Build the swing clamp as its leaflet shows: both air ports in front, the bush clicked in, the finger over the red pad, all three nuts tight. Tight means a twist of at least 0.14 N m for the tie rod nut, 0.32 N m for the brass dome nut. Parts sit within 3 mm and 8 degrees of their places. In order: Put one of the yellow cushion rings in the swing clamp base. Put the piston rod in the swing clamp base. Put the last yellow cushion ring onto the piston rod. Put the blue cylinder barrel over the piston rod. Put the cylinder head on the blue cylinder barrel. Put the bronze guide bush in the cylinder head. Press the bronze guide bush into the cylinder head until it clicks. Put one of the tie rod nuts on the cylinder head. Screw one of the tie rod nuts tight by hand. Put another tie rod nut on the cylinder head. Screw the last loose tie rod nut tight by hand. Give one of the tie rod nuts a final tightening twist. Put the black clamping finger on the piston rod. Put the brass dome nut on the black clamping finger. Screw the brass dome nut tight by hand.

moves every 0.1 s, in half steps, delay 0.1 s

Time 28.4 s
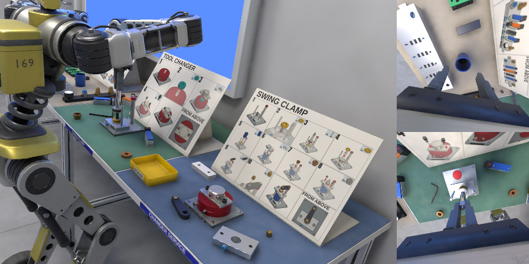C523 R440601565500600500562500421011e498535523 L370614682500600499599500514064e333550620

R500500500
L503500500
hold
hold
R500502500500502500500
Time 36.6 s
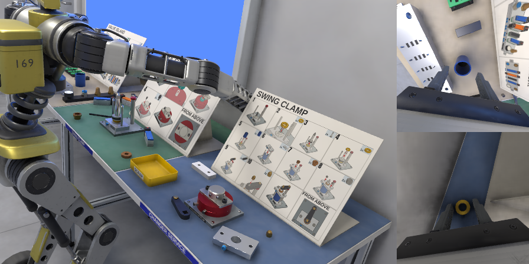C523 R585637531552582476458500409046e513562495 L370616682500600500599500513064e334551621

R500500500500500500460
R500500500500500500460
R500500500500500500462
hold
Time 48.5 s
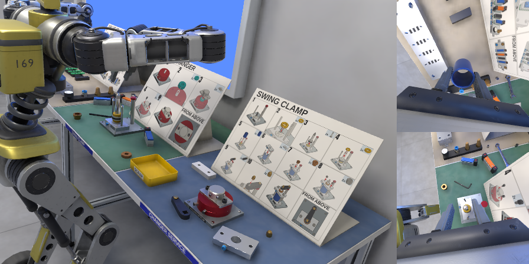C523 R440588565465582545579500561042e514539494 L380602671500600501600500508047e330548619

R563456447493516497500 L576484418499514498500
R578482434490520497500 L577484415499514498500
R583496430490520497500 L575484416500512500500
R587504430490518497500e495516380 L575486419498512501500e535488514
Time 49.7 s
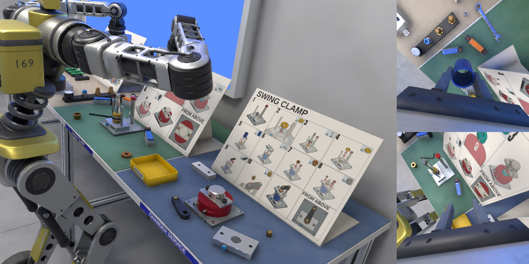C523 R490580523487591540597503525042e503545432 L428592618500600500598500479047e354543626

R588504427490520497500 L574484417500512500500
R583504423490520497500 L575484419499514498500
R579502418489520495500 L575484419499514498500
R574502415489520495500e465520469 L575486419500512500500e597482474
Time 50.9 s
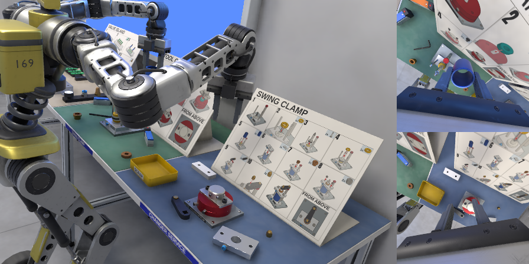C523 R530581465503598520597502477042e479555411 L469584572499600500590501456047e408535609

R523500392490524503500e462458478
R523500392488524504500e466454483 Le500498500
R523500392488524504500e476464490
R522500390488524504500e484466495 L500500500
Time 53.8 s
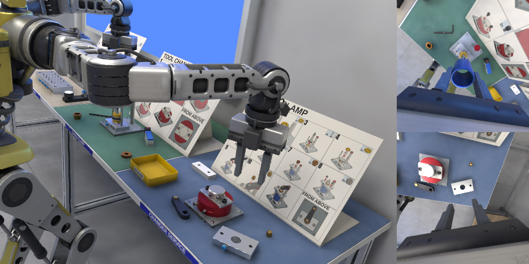C523 R540593416501600500588500452042e470543401 L440584565500600500596500472047e373535591

L502522499
L503546498
L503572498
L503588500
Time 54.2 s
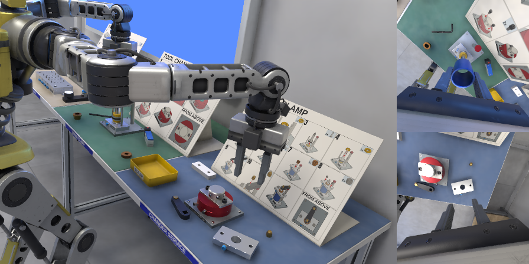C523 R540593416501600500588500452042e470543401 L440591565500600500596500472047e373538591

L500592500
L500586500
L500568500
L498546501
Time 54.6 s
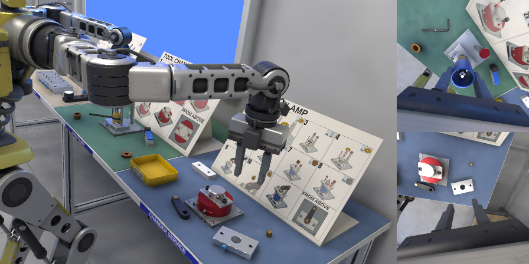C523 R540593416501600500588500452042e470543401 L440610565499600500596501472047e374547592

L500522500
L500508500
hold
hold
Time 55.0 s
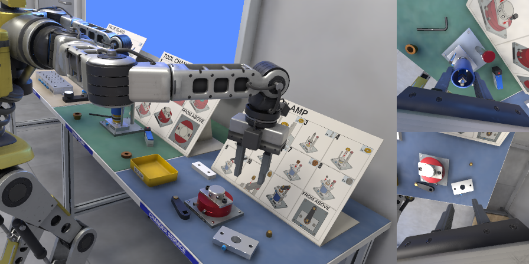C523 R540593416501600500588500452042e470543401 L440614565500600500596500472047e374551591

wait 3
L500506500
L498514501
L498518501
L500516500
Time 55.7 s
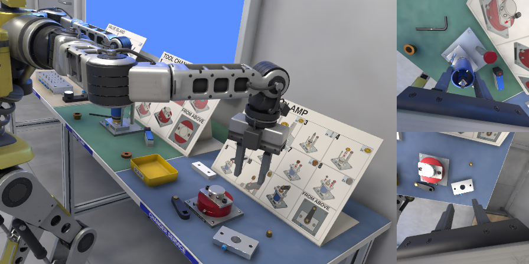C523 R540593416501600500588500452042e470543401 L440616565500600500596500472047e374552591

L500510500
hold
hold
hold
L500516500
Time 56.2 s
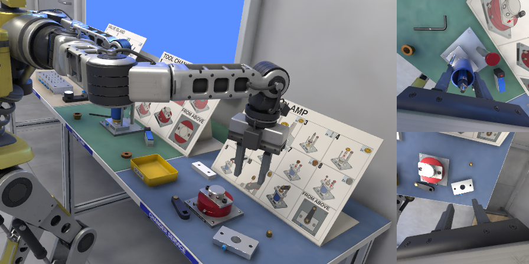C523 R540593416501600500588500452042e470543401 L440618565500600500596500472047e374553591

L500528500
L500528500
L500520500
hold
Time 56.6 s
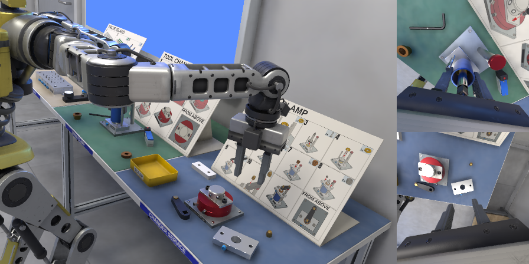C523 R540593416501600500588500452042e470543401 L440622565500600500596500471047e374555591

L500504500
hold
hold
L500502500500500500510
hold
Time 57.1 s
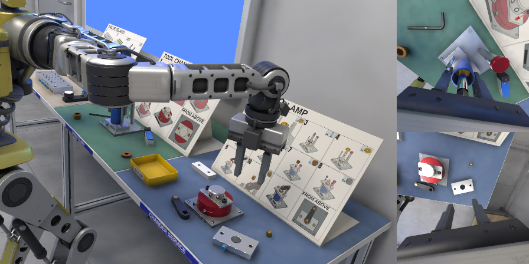C523 R540593416501600500588500452042e470543401 L440624565500600500596500472047e374556591

hold
hold
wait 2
R500518500500500500512 L500474500
R500540500500500500534 L500444500
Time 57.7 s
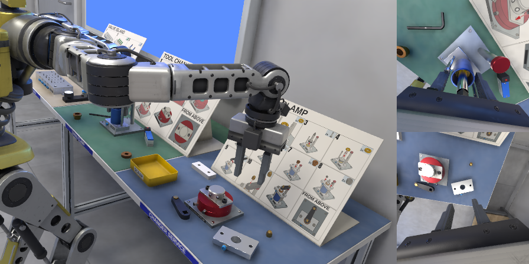C523 R540593416501600500588500452042e470543401 L440624565500600500596500472057e374556591

R502560499 L500418500
R502572499500500500522 L497404500
R503578500 L481402508
R503576500498500501511 L460414519
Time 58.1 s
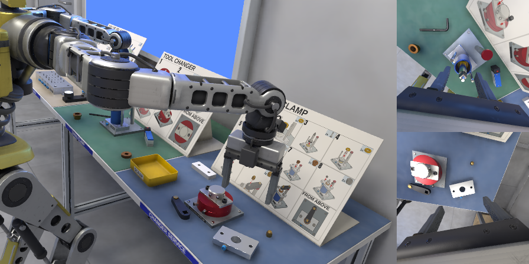C523 R541605416500600500588500452099e470545401 L440608565500600500596500472057e373548592

R500562500 L432446532500504500500
R500544500 L412476539500506500500
R500522500 L401490544500506500500
R500508500 L402494546
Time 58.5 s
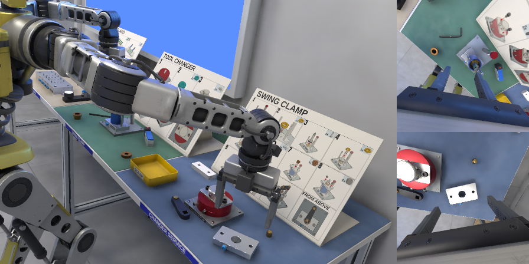C523 R541619416500600500588500452110e472547402 L427596571501600500595500469057e359542597

L402496546498504501500e391496512
L401498544498506501500
L401498544500506500500
L406496543501504502500
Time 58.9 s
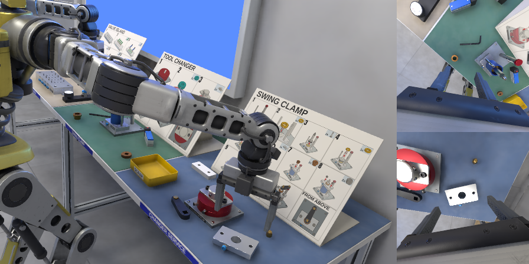C523 R541620416500600500588500452110e472547403 L406594581501600500594499466057e336541600

L421496537500504503500
L438498527
L465500516500502500500
hold
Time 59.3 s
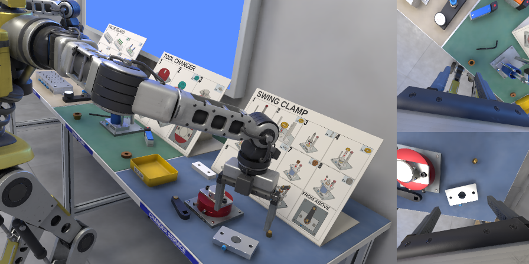C523 R541620416500600500588500452110e472547403 L388594588501600500593499463057e317543597

hold
hold
hold
hold
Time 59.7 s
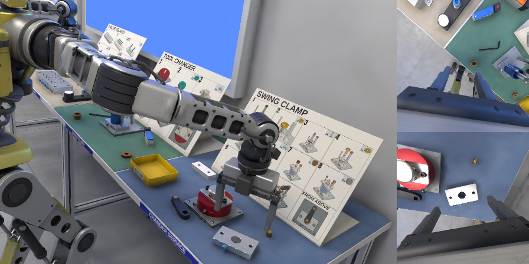C523 R541620416500600500588500452110e472547403 L387594589501600500593499463057e315543597

L501500502
hold
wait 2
R500518500
R498540501
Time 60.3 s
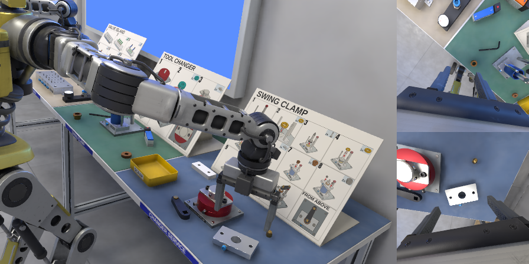C523 R541620416500600500588500452110e472547403 L387594589501600500593499463057e315543597

R500552503502502499500
R500554503
R498552501
R500546500e513514511
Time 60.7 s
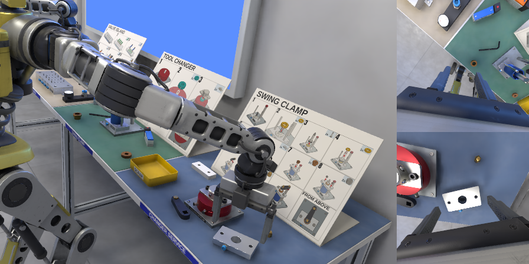C523 R541630417500600500588500452110e474548404 L387594589501600500593499463057e315543597

R500536500e510516507
R500526500
hold
R500504500
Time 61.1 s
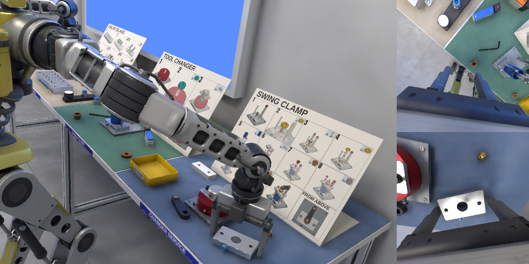C523 R540638417500600500588500452110e476551406 L387594589501600500593499463057e315543597

hold
R500500500
hold
hold
R500500500498500501460
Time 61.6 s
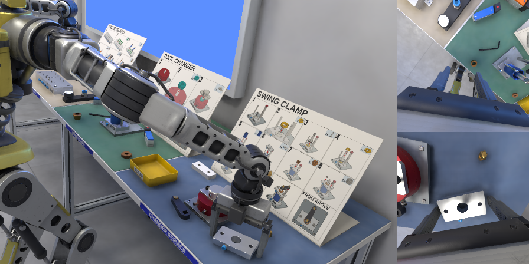C523 R541638417500600500588500452110e477551406 L387594589501600500593499463057e315543597

R500500500498500501460
R500500500500500500460
R500500500500500500490
R500500500500500500490
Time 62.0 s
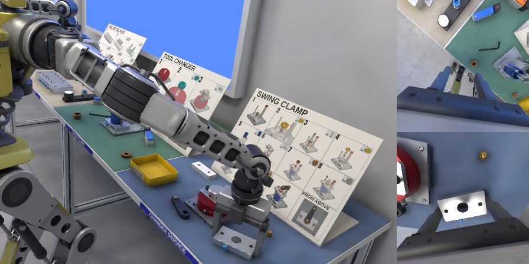C523 R540638417500600500588500452096e477551406 L387594589501600500593499463057e315543597

R500500500500500500490
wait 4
R500476500
R500446500
R500418500
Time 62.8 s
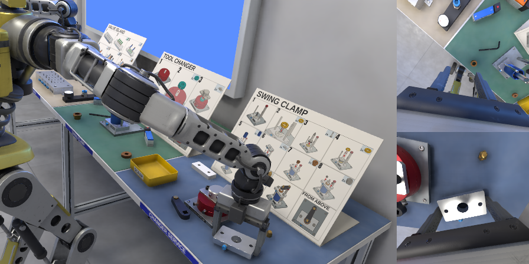C523 R541637417500600500588500452096e476550405 L387594589501600500593499463057e315543597

R498404504
R485406521
R470418541500502500500
R457446563500506500500e474492484
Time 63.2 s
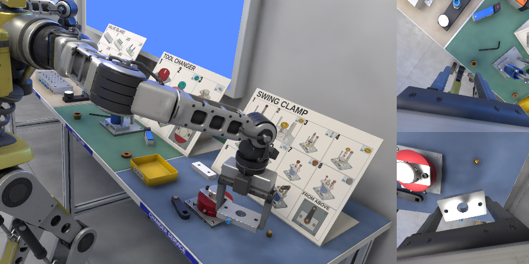C523 R539618418500600500587500452096e471546402 L387594589501600500593499463057e315543597

R447472580501508502500
R443486588501506502500
R441488589501506502500
R438488589501508502500
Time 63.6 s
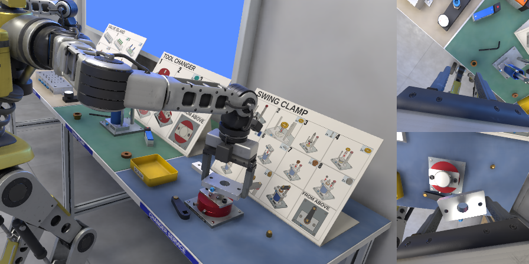C523 R529610434500600500585499448096e466544399 L387594589501600500593499463057e315543597

R440490591501508502500e507504503
R440490591501506502500
R441490589501506502500
R440490591501508502500 L500500500
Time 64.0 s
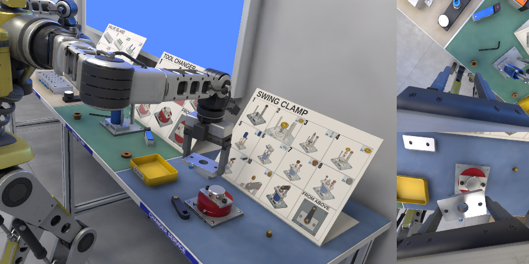C523 R516607453500600500582500443096e468544400 L387594589501600500593499463057e315543597

R440488591500508500500
R440488588500506500500e546510533
R440490588501506502500e553516539
R440488588503506500500
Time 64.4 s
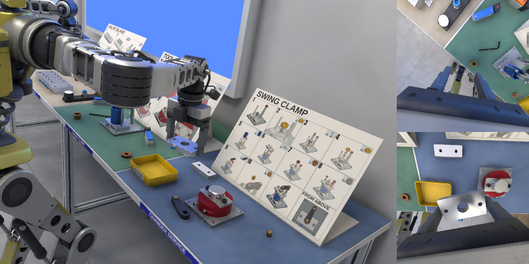C523 R503605472500600499579499439096e476545405 L387594589501600500593499463057e315543597

R441488589503508500500
R440488588501508502500
R440488588500506500500
R442488587500506500500
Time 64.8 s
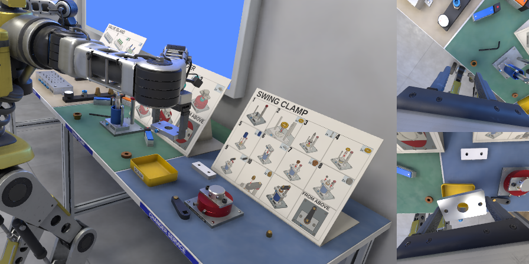C523 R490603491500600500576500435096e490547419 L387594589501600500593499463057e315543597

R441488589501508502500
R441488589501508502500
R440488588500508500500e539502622
R440488588500508500500
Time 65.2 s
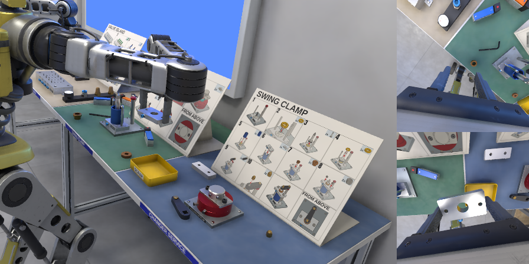C523 R478600510500600500572500431096e502550442 L387594589501600500593499463057e315543597

R442488587501506502500
R442488587501506502500
R440488588502506499500
R441488589502508499500
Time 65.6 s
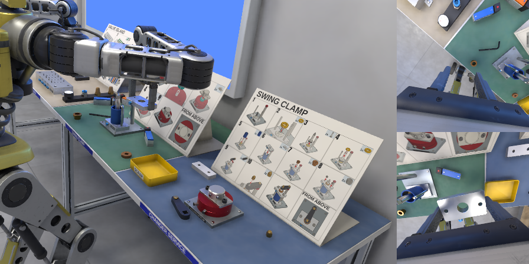C523 R465598528500600499569500427096e505550469 L387594589501600500593499463057e315543597

R440488588501508502500
R440488588501506502500
R440488588502506499500
R443494588502508499500e450490591
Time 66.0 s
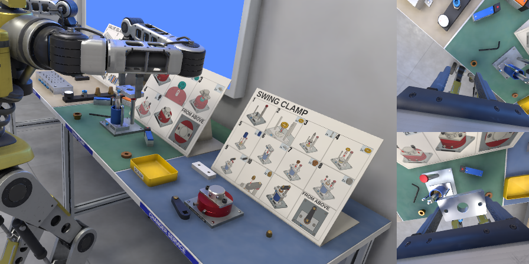C523 R452596547500600499565500424096e499549494 L387594589501600500593499463057e315543597

R446504583501506502500e450496581
R462538557501504502500e463514551
R481568528e480532524
R495568511e495534504
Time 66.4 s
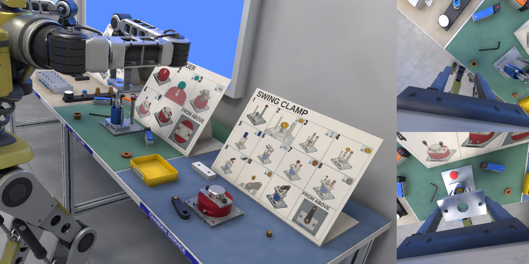C523 R441598564500600499561499421096e489549511 L387594589501600500593499463057e315543597

R500550503e500526497
R502526499e502514496 L500500500
R502510499e500502500
Re500498500
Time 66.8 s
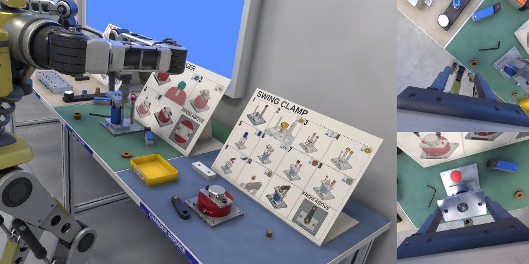C523 R440609565500600500561500421096e488555511 L387594589501600500593499463057e315543597

hold
hold
hold
R500504500
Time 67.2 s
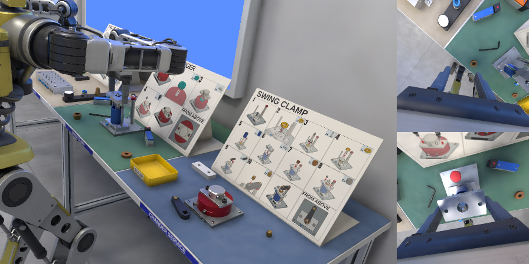C523 R440610565500600500561500421096e488555511 L387594589501600500593499463057e315543597

R499510498
R499514498
R499514498
R500520500
